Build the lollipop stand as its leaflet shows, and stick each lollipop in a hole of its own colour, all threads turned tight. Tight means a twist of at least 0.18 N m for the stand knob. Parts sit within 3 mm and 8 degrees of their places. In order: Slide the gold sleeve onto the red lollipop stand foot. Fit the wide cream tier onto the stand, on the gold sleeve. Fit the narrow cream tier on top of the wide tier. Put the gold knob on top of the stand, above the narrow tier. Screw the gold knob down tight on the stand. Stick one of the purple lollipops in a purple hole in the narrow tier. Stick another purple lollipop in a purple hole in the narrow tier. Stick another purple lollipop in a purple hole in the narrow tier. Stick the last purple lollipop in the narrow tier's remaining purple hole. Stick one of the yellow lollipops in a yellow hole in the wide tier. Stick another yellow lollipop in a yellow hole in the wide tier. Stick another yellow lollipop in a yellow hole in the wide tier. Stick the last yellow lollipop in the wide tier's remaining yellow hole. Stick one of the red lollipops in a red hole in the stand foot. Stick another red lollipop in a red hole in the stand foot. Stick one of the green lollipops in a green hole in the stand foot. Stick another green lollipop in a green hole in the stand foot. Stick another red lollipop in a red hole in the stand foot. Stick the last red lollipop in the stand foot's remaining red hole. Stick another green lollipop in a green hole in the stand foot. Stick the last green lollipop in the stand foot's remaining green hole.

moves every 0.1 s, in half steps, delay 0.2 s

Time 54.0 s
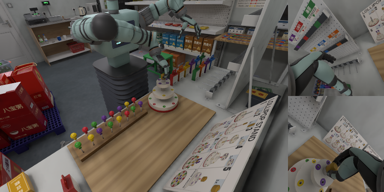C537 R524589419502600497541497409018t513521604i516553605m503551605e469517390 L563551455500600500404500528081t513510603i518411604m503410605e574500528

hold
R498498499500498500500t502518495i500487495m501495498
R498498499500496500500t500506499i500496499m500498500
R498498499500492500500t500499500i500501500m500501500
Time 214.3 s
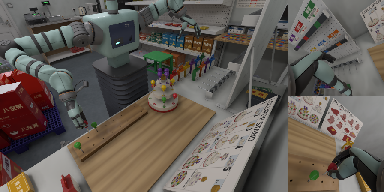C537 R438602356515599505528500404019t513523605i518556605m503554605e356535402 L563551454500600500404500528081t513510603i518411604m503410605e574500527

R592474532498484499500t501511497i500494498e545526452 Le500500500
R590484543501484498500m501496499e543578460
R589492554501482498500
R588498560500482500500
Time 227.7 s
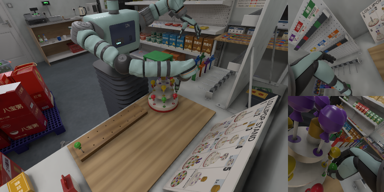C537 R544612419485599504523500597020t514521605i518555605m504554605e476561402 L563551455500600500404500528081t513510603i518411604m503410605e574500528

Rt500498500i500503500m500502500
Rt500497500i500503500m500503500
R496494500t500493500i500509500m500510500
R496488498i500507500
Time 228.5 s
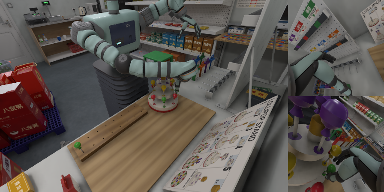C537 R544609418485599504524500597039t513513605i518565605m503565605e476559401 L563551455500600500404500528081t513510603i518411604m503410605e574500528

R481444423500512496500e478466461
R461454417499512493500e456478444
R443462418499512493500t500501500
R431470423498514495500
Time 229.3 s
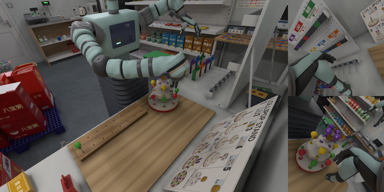C537 R528592387494600504542499591039t513513605i518565605m503565605e450554379 L563551454500600500404500528081t513510603i518411604m503410605e574500528

R405496448498516495500
R404498451498518495500
R404502454498518495500
R403504456498516495500
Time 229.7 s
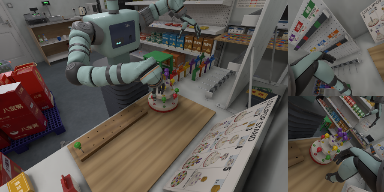C537 R508591375501600502553498585039t513513605i518565605m503565605e425556373 L563551454500600500404500528081t513510603i518411604m503410605e574500528

R402506457497516494500
R403510460497518494500
R403512460498518495500
R403512460498516495500
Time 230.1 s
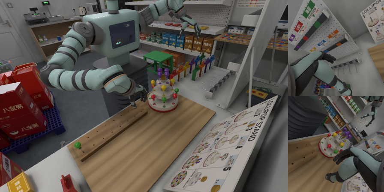C537 R486592364507600499564496577039t513513605i518565605m503565605e402555375 L563551454500600500404500528081t513510603i518411604m503410605e574500528

R405516461496516495500
R405518461496516495500
R405520461496516495500
R406524464495516497500
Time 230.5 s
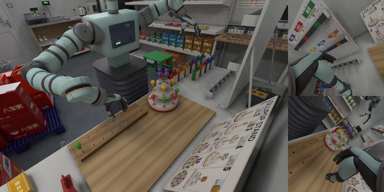C537 R462596354512599496574494567039t513513605i518565605m503565605e384553381 L563551454500600500404500528081t513510603i518411604m503410605e574500528

R407526462495514497500
R409528461495512497500e464494524
R411532462495512497500e471496520
R415534464496512498500e480506516
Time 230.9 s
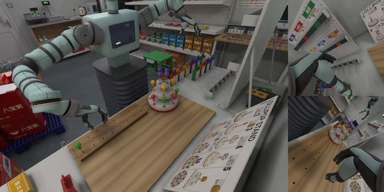C537 R444602346514599491580494559039t513513605i518565605m503565605e372551388 L563551454500600500404500528081t513510603i518411604m503410605e574500528

R431532468498508499500
R449528476498506499500
R474514490497504501500
R494502499
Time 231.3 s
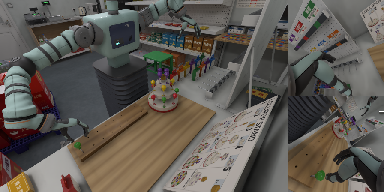C537 R427610338516598488584493553039t513513605i518565605m503565605e369553391 L563551454500600500404500528081t513510603i518411604m503410605e574500528

R501496503
hold
hold
hold
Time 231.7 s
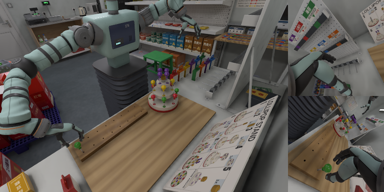C537 R424611336515598487585494552039t513513605i518565605m503565605e369554391 L563551454500600500404500528081t513510603i518411604m503410605e574500528

hold
R504496505
R506496506
hold
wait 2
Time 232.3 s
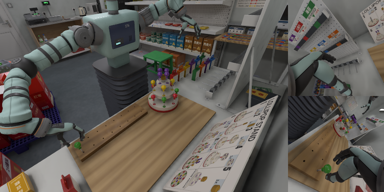C537 R425611337515598487585494552039t513513605i518565605m503565605e369554391 L563551454500600500404500528081t513510603i518411604m503410605e574500528

R499508502t500506500i499495500m500495500
R499520502498500499500
R501522503t500506499i500495500m500495500
R503520504t500506499i500495500m500495500
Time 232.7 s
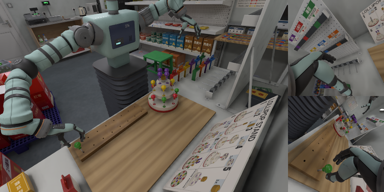C537 R425614337516598487585493552032t513517605i518562605m504562605e370555391 L563551454500600500404500528081t513510603i518411604m503410605e574500528

R501510503t500505500i500495500m500495500
Ri500495500m500495500
Rt500503500i500495500m500495500
Rt500499500i500501500m500495500
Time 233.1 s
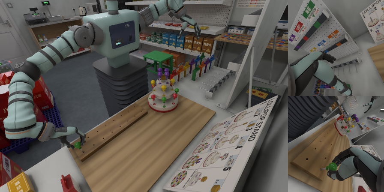C537 R425617337516598487585493552022t513522605i518557605m504556605e370558391 L563551454500600500404500528081t513510603i518411604m503410605e574500528

Rt500501500i500499500m500499500
R501498503t500506499i500496499m500499499
R505496503501500507500t501511497i500493498m500498498
R510492503499500513500t501509498i500495499m500498499
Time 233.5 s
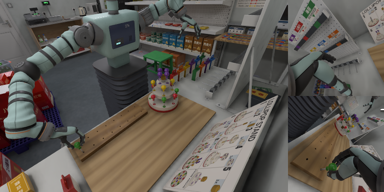C537 R425617337516598487585494552021t513521605i518556606m503555606e371558391 L563551454500600500404500528081t513510603i518411604m503410605e574500528

R508474502499500511500t501509498
R504458505i499495499m500497499
R512460516500496500500i499494498
R523468529500492500500
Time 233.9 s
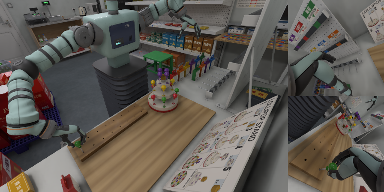C537 R427613337509599486585500552020t513523605i518556606m503555605e370553390 L563551454500600500404500528081t513510603i518411604m503410605e574500528

R542472548500486500500
R559476567500478500500t501509498i500493499
R568478576501472498500t501511497i500493498
R571480578501470498500i500492498m500496499
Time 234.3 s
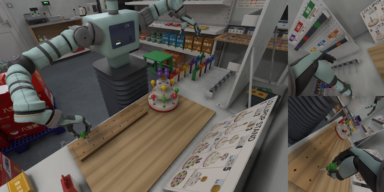C537 R438606349510599487577500563019t513523605i518556605m503554605e369550390 L563551454500600500404500528081t513510603i518411604m503410605e574500528

R571482578500468500500
R571484578503466499500
R571486578503464499500
R569486577501464498500
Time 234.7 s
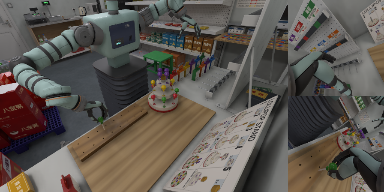C537 R452604363512599490562500578019t513523605i518556605m503554605e374552387 L563551454500600500404500528081t513510603i518411604m503410605e574500528

R568486576501464498500
R568486579500462500500
R568488579500464500500
R567490578501464498500
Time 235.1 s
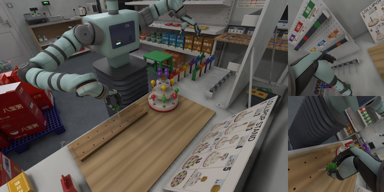C537 R467601380514599493537501593019t513523605i518556605m503554605e386557381 L563551454500600500404500528081t513510603i518411604m503410605e574500528

R567492578501464498500
R568498579501466498500
R569508577500468500500
R570514575500468500500
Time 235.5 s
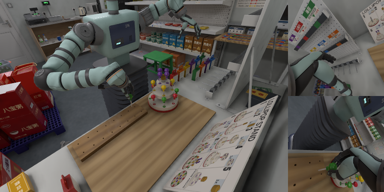C537 R484601400516599498508500600019t513523605i518556605m503554605e404563377 L563551454500600500404500528081t513510603i518411604m503410605e574500528

R570516575501470498500
R568514572501476498500
R557510559501482498500
R542506544501488498500
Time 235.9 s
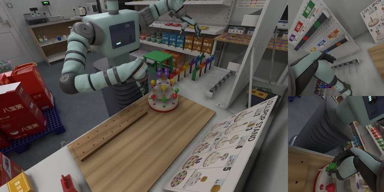C537 R498605414515599502488500599019t513523605i518556605m503554605e427569378 L563551454500600500404500528081t513510603i518411604m503410605e574500528

R521502523500494500500
R505498507
R497498501499500497500
hold
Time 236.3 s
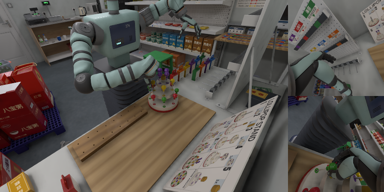C537 R504606420515599503482500598019t513523605i518556605m503554605e435570380 L563551454500600500404500528081t513510603i518411604m503410605e574500528

hold
hold
hold
hold
R497498501
